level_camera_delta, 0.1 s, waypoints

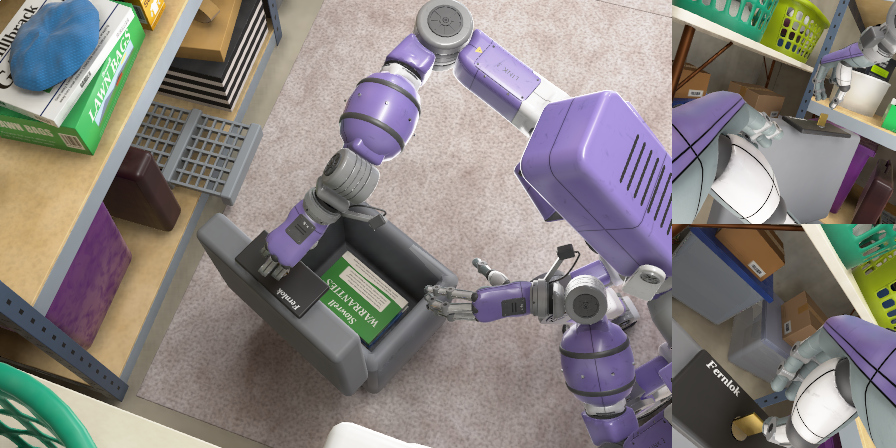R -174 1260 533, -35 93 12, -64 -15 -76, 24, tips 15 28 124, 24 67 125, 6 67 125, -10 40 66. L 122 1316 515, -65 48 59, 76 30 58, 96, tips 15 12 123, 21 -106 124, 4 -106 125, -13 -107 122. Camera 1902, -6 90 43, 100 7 0

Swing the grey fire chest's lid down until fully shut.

R500515506500500500495t500502500i500497500m500498500r500500500 L500500500499501499500
